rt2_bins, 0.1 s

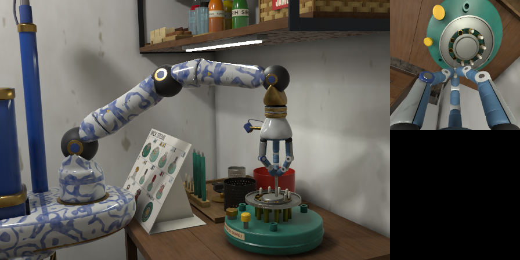R 537 -363 211, 0 0 -100, 100 -4 0, 3, tips 0 -9 146, 9 4 146, -7 5 146. Base. Camera -107 -1376 500, 37 92 -14, 93 -38 -3

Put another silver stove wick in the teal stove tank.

0 128 128 124 128 128 128 255 128 128 128 128 128 128 128 128 128 128 128 128
